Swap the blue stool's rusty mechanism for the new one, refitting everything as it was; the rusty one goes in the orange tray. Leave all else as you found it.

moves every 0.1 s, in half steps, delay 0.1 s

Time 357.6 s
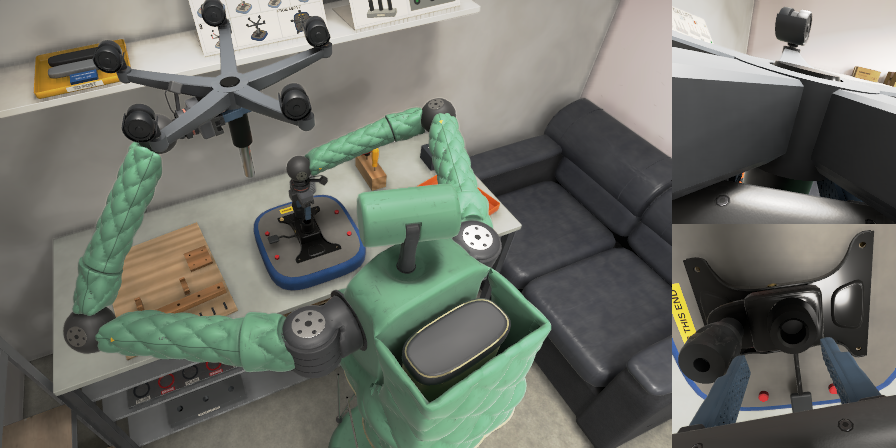C547 R462823557500600500544500410066e582731578 L444654490587494549549500413049e348747391

R507540493498504500500e494564503
R504534497e502598502 Le501502510
R504538497500500500500e504596500
R504530499e494564497
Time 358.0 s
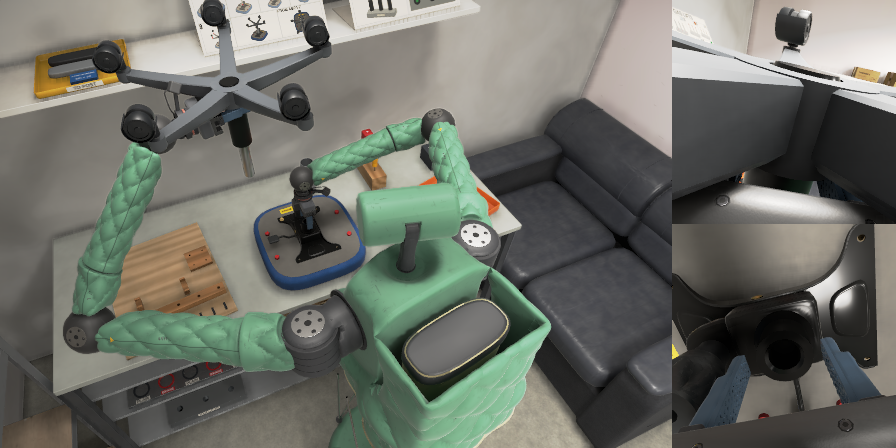C547 R463832556500600499538499408066e583743578 L443654490587493549549500413049e348747390

R504512499 Le502506516
hold
hold
hold
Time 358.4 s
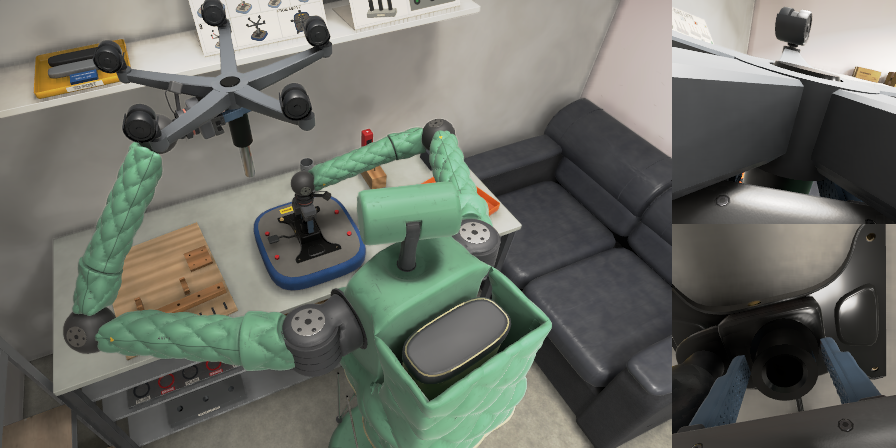C547 R463837556500600500538500408066e584751578 L444654490587494550550500413049e348747390

hold
R504496497e492524499
R505496493e499546496 Le501510508
R507498491e500556496 Le501508506
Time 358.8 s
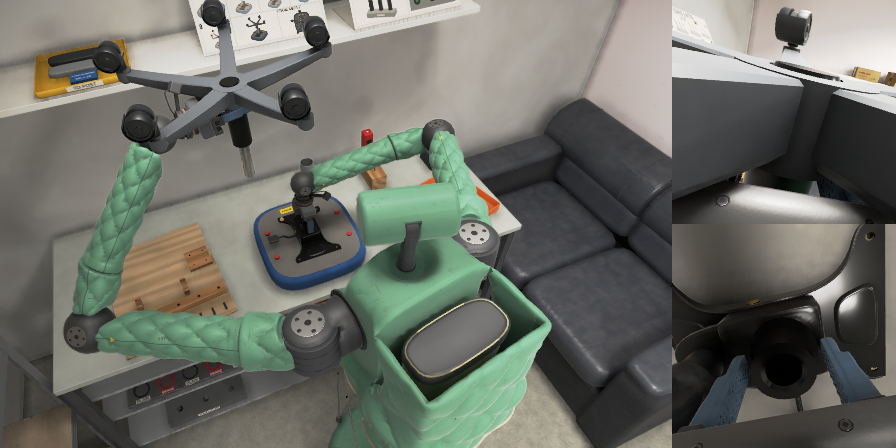C547 R463837555500600500539500408066e585752578 L443654490587493549549500413049e348747391

R505496493e499548494
R505498493e497544494
R505496493e495542493
R505498495
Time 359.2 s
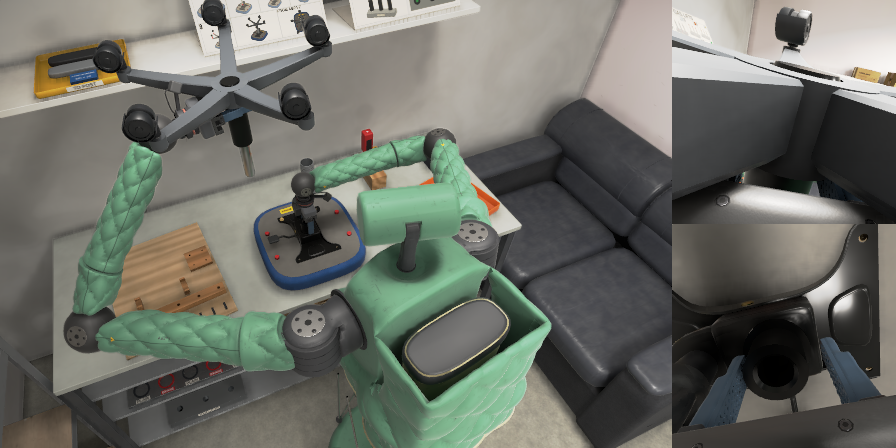C547 R464837554500600500539500408066e587761577 L444653490587493549549501413049e348747390

hold
hold
hold
R502486502500494500500
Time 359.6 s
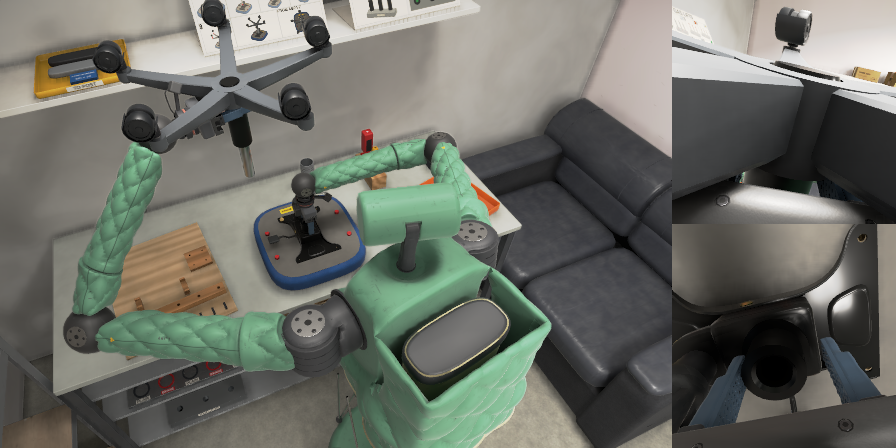C547 R464837554500600500538500408066e588764577 L443654490587493549549500413049e348747390

R499470506500484500500
R499446506500470500500
R507432505500458500490
R543432509500464500500
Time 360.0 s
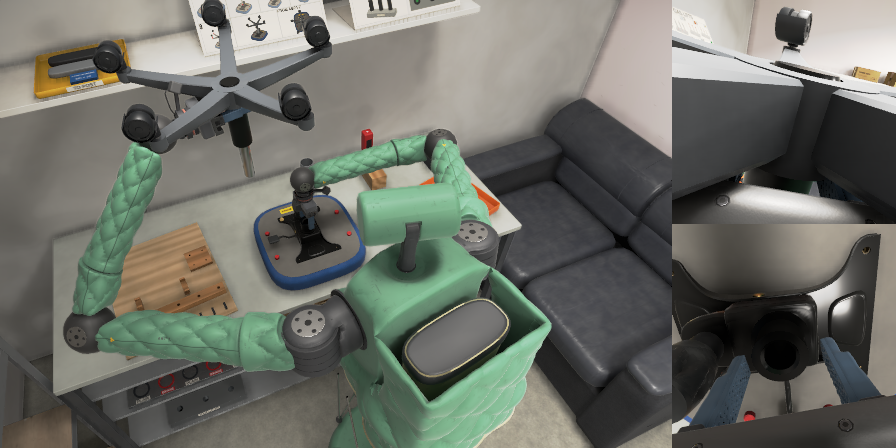C547 R463832555500600500549500413066e587760577 L443654490587493549549500413049e348747390

R581440516500476500485
R612456520500492500500e599474494
R626470522500504500486
R630478524498510500500
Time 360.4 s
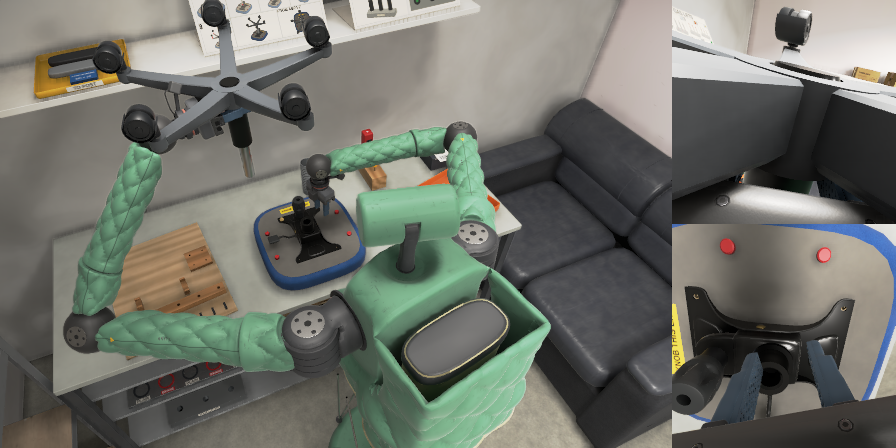C547 R481819558500600501564500423031e603753577 L444654490587494549549500413049e348747391

R630478524498512500494
R628484522500512500500e615488464
R630488524500512498500
R632490524500512498500
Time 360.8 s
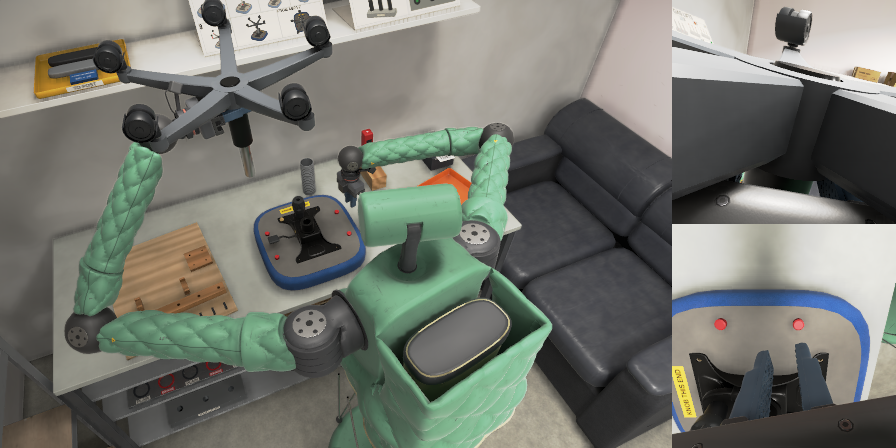C547 R509815564500600500557500418022e632750570 L444654490587493549550500413049e348747390

R632494522500510500500
R634496525500510500500
R630498524500510500500e601488434
R628498524500512500500
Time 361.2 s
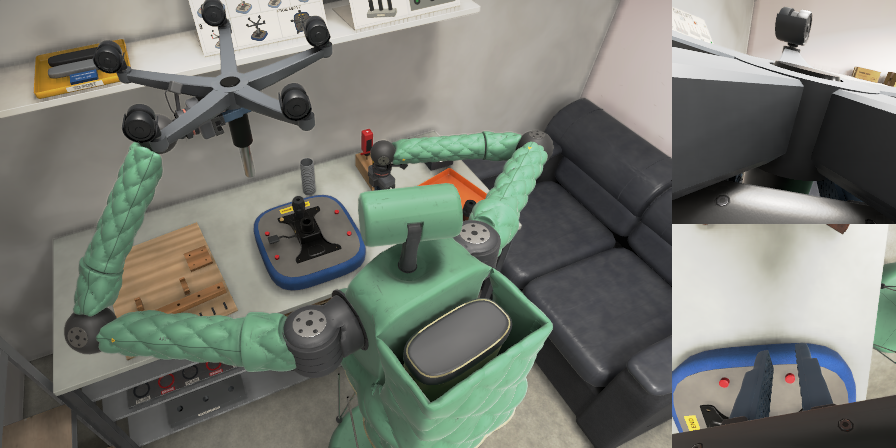C547 R537815569500600500551500414022e660749556 L444654490587493549550500413049e348747390

R630496524500512500500
R630496522500510498500
R632498522500510498500
R630498522500510500500
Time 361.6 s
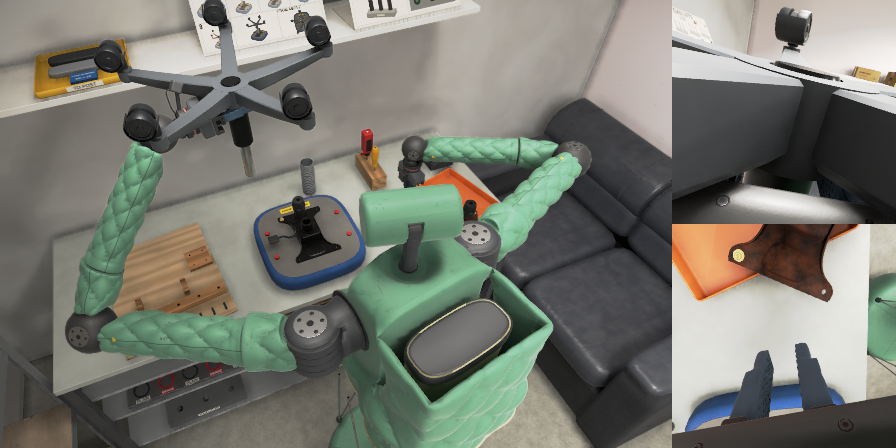C547 R565815575500600500544500410022e683746537 L444654490587493549550500413049e348748391

R630496522500512500500
R628496522500512500500
R628498524500510498500
R630500524500510498500
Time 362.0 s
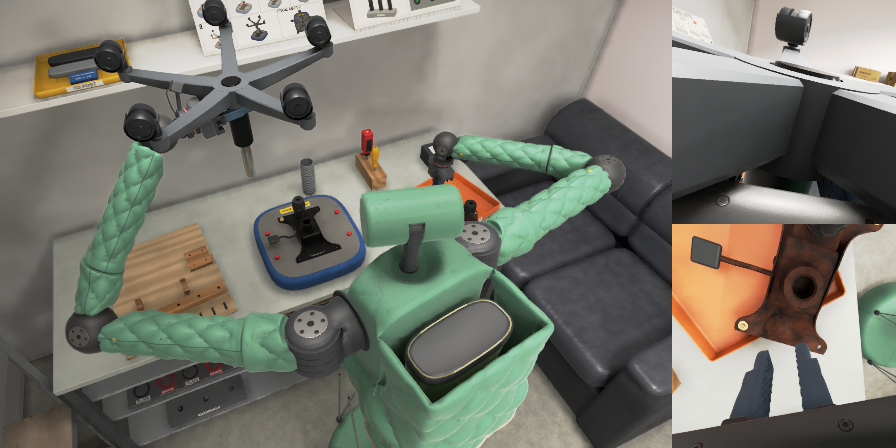C547 R589815579499600500537500407022e699744517 L444654490587494549550500413049e348748391

R624502521500512500500e536494436
R622518521500512500500e531498441
R620538521500514498500e524500453
R599568516500514498500
